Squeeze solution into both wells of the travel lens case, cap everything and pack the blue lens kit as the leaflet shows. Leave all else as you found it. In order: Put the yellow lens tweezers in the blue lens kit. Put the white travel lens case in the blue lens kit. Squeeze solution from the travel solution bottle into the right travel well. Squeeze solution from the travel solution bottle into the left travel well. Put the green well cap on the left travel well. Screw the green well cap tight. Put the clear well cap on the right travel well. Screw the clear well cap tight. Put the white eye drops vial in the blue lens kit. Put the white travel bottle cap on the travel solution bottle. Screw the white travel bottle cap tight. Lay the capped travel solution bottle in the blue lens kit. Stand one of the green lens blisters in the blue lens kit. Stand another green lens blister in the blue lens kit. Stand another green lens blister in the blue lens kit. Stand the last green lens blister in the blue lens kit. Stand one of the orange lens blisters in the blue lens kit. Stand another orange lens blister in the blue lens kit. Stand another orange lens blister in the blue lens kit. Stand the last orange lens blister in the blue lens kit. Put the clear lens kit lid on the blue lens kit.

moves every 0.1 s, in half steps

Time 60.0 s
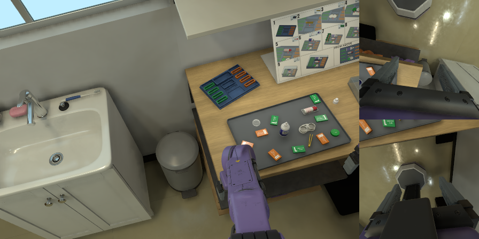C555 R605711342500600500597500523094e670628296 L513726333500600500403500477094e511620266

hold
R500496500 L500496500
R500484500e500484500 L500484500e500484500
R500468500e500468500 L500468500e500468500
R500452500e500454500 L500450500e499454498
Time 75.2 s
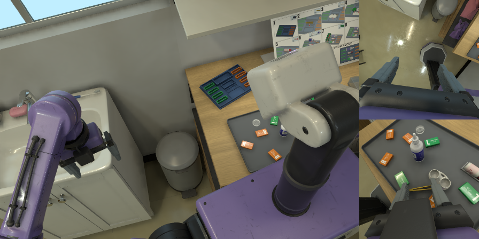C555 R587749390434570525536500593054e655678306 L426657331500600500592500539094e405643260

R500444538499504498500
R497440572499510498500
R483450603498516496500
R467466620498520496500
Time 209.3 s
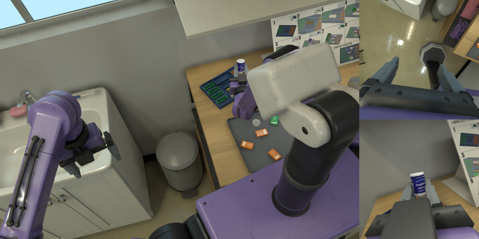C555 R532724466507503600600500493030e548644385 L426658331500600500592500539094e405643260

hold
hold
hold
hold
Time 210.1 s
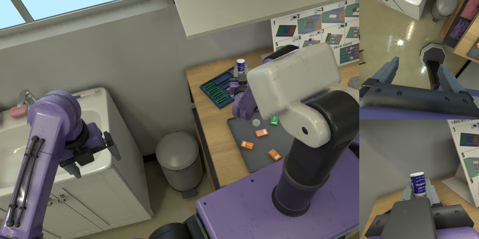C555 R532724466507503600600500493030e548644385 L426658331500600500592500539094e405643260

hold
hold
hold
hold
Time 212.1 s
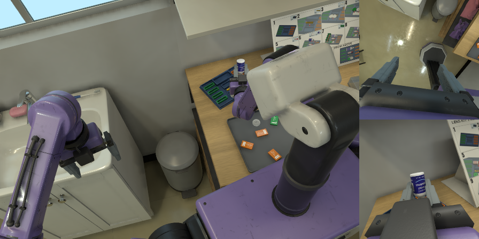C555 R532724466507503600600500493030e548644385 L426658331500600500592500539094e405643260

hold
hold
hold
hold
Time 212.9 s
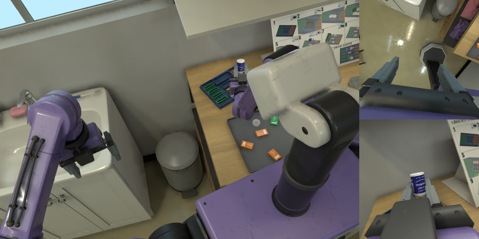C555 R532724466507503600600500493030e548644385 L426658331500600500592500539094e405643260

hold
hold
hold
hold
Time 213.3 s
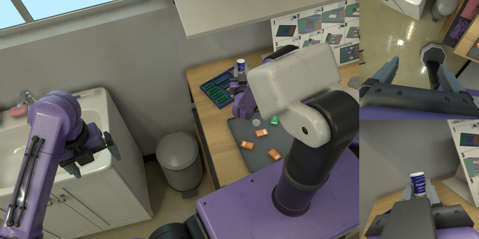C555 R532724466507503600600500493030e548644385 L426658331500600500592500539094e405643260

hold
hold
hold
hold
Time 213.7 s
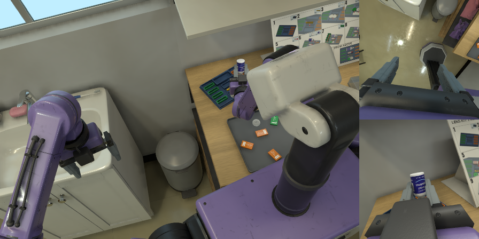C555 R532724466507503600600500493030e548644385 L426658331500600500592500539094e405643260

hold
hold
hold
hold
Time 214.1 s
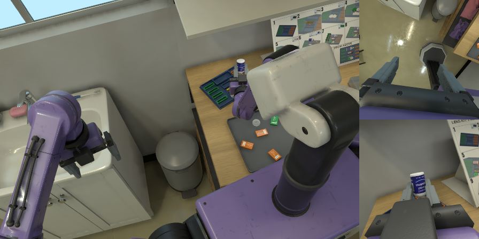C555 R532724466507503600600500493030e548644385 L426658331500600500592500539094e405643260

hold
hold
hold
hold
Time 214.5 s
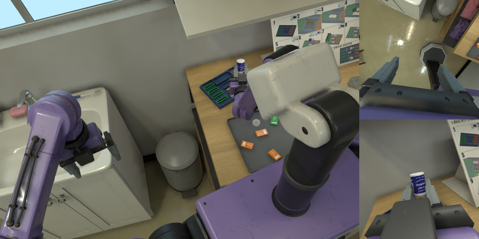C555 R532724466507503600600500493030e548644385 L426658331500600500592500539094e405643260

hold
hold
hold
hold
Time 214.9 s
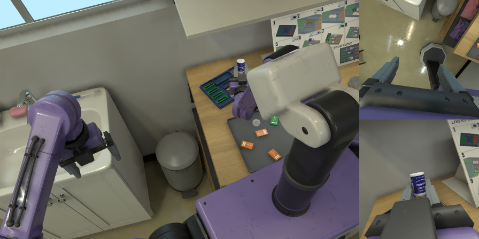C555 R532724466507503600600500493030e548644385 L426658331500600500592500539094e405643260

hold
hold
hold
hold
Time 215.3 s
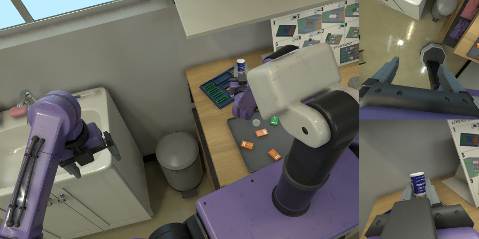C555 R532724466507503600600500493030e548644385 L426658331500600500592500539094e405643260

hold
hold
hold
hold
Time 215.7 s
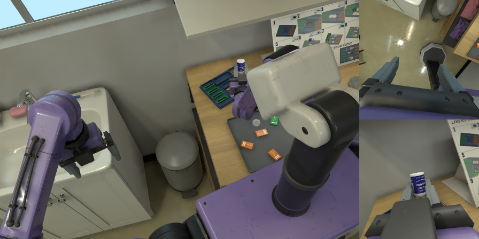C555 R532724466507503600600500493030e548644385 L426658331500600500592500539094e405643260

hold
hold
hold
hold
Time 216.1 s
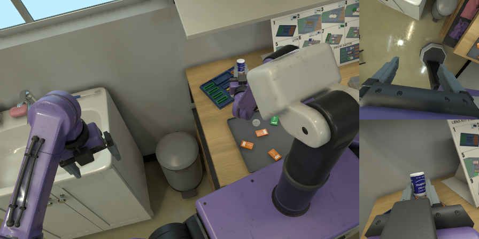C555 R532724466507503600600500493030e548644385 L426658331500600500592500539094e405643260

hold
hold
hold
hold
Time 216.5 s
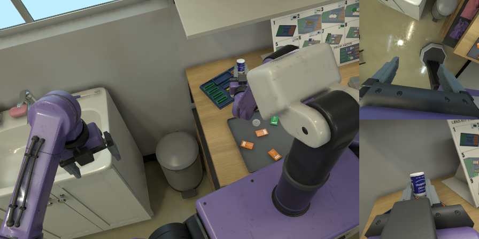C555 R532724466507503600600500493030e548644385 L426658331500600500592500539094e405643260

hold
hold
hold
hold
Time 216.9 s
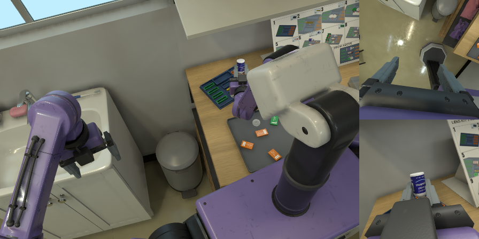C555 R532724466507503600600500493030e548644385 L426658331500600500592500539094e405643260

hold
hold
hold
hold
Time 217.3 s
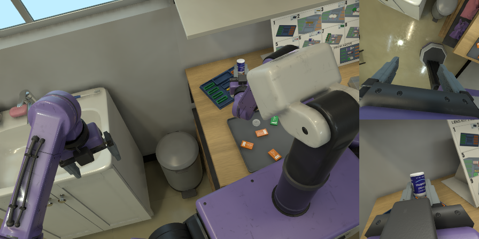C555 R532724466507503600600500493030e548644385 L426658331500600500592500539094e405643260

hold
hold
hold
hold
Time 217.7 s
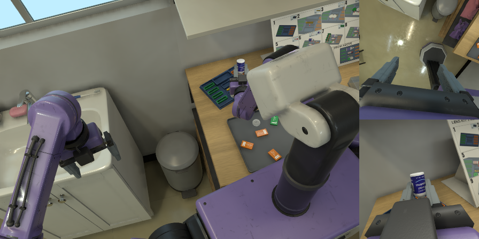C555 R532724466507503600600500493030e548644385 L426658331500600500592500539094e405643260

hold
hold
hold
hold
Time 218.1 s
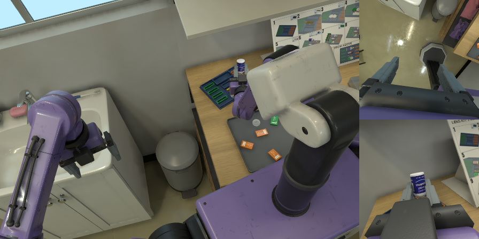C555 R532724466507503600600500493030e548644385 L426658331500600500592500539094e405643260

hold
hold
hold
hold
